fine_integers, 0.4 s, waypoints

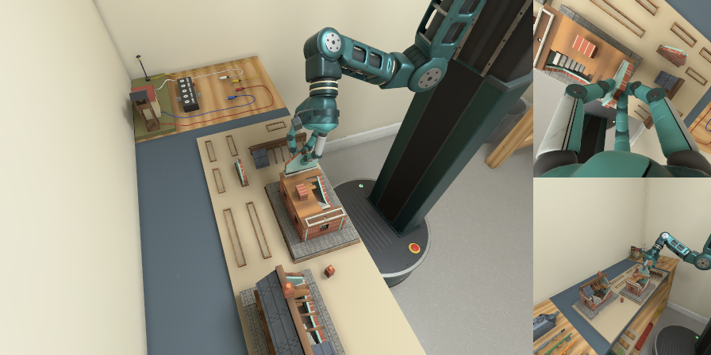R 438 2 164, 34 4 -94, -10 -99 -7, 5, tips 0 -20 153, 5 3 151, -6 3 148. Base. Camera 707 403 705, -24 -55 -80, -90 44 -4
43830,197,16355,-30351,1722,-5228,489,0,-1952,15312,540,312,15126,-561,324,14774,0,0,0

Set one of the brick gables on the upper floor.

43780,34,15779,-30370,1770,-5198,1645,0,834,13729,-2131,-1271,12737,1439,-876,13074,-6,0,-1
